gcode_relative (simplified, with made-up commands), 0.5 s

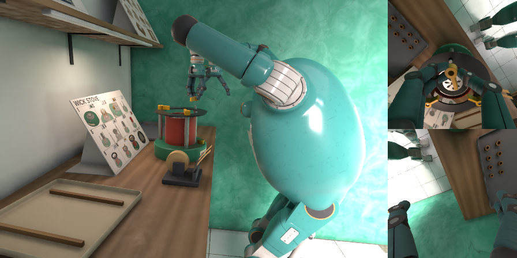R 401 -294 257, -1 -1 -100, 100 -7 -1, 126, tips 0 -86 139, 12 85 140, -12 84 140. L 417 -73 259, 1 0 -100, -88 47 -1, 13, tips 0 16 144, 12 -15 146, -12 -15 146. Base. Camera 32 993 386, 33 -91 -24, -94 -35 4

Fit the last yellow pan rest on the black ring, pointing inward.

T2 G91 G1 X0.0 Y-3.2 Z-8.0 A0.5 B-0.6 C-3.7 S0.1
T2 M100 (thumb) 0.0 0.9 1.0
T2 M100 (index) 0.0 1.1 0.3
T2 M100 (middle) 0.0 1.0 -0.2
